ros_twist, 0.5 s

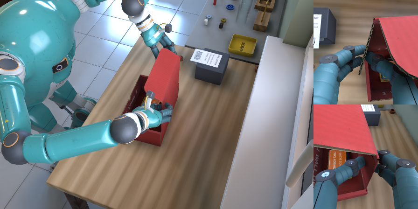R 632 -161 180, 15 84 -53, 99 -11 11, 0, tips 0 -8 143, 12 9 145, -12 10 145. L 583 45 187, 58 -4 -81, -7 -100 0, 0, tips 0 6 144, 12 -6 146, -12 -11 147. Base. Camera 845 -774 1000, -22 59 -78, 93 36 0

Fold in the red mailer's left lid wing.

right_twist: {linear: {x: 0.000, y: 0.000, z: 0.000}, angular: {x: 0.00, y: 0.00, z: 0.00}}
right_gripper: {position: 0.000}
right_thumb: {thumb_x: 0.000, thumb_y: 0.000, thumb_z: 0.000}
right_index: {index_x: 0.000, index_y: 0.000, index_z: 0.000}
right_middle: {middle_x: 0.000, middle_y: 0.000, middle_z: 0.000}
left_twist: {linear: {x: -0.010, y: -0.014, z: 0.004}, angular: {x: 0.02, y: -0.39, z: -0.11}}
left_gripper: {position: 0.000}
left_thumb: {thumb_x: 0.000, thumb_y: 0.037, thumb_z: 0.021}
left_index: {index_x: 0.000, index_y: -0.027, index_z: 0.013}
left_middle: {middle_x: 0.000, middle_y: -0.037, middle_z: 0.017}
cmd_vel: {linear: {x: 0.000, y: 0.000}, angular: {z: 0.000}}
